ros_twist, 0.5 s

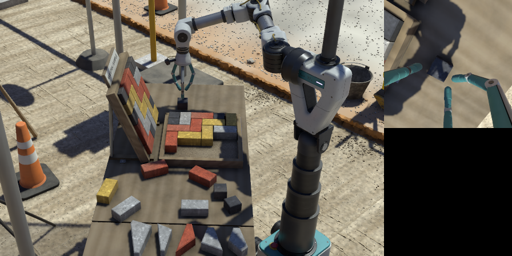R 85 -716 937, 0 0 -100, -66 -75 0, 51, tips 0 -65 199, 13 8 199, -13 7 199. Base. Camera 1497 1019 2288, -53 -62 -58, -76 64 0

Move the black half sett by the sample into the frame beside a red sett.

twist: {linear: {x: -0.002, y: -0.006, z: -0.058}, angular: {x: 0.00, y: 0.00, z: 0.00}}
gripper: {position: 0.051}
thumb: {thumb_x: 0.000, thumb_y: 0.000, thumb_z: 0.000}
index: {index_x: 0.000, index_y: 0.000, index_z: 0.000}
middle: {middle_x: 0.000, middle_y: 0.000, middle_z: 0.000}
cmd_vel: {linear: {x: 0.000, y: 0.000}, angular: {z: 0.000}}
